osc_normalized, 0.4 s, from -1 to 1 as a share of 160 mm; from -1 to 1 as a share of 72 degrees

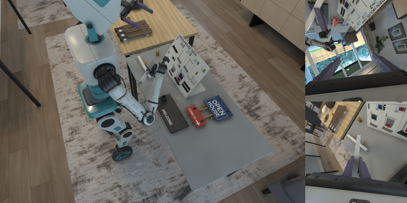R 367 -25 187, 1 68 -73, 40 -67 -62, 19. L 414 113 501, 51 -84 -19, 85 47 23, 128. Base. Camera -29 -874 1190, 25 50 -83, 89 -45 0

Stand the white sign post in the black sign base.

[0.029, -0.162, 0.099, 0.000, 0.159, -0.168, 1.00, 0.000, 0.000, 0.000, 0.000, 0.000, 0.000, -1.00, 0.000, 0.000, 0.000]
